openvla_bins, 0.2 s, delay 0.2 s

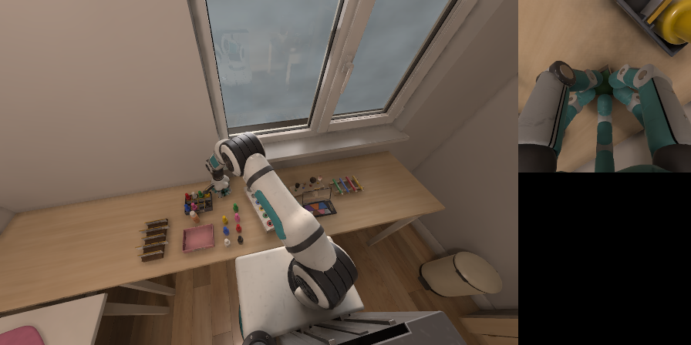R -216 118 1037, 0 63 78, 5 -77 63, 18, tips 0 -17 145, 17 -3 145, 13 12 145, -10 14 145, -18 -6 146. Base. Camera 907, 0 -63 -77

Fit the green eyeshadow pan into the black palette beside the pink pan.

133 122 115 128 128 128 6 128 128 128 128 128 128 128 128 128 128 128 128 128 128 128 128 128 128
